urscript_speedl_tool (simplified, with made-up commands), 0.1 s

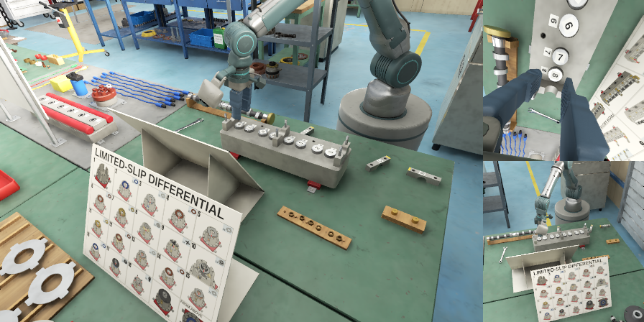R -47 486 823, -11 99 6, -55 0 -84, 38. Base. Camera 633, -4 64 77, 100 7 0

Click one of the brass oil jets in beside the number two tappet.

speedl(in_tool([0.199, 0.025, -0.091, -0.13, 0.04, -0.03]), a=5)
rq_move(147)
set_base([0.000, 0.000, 0.00])
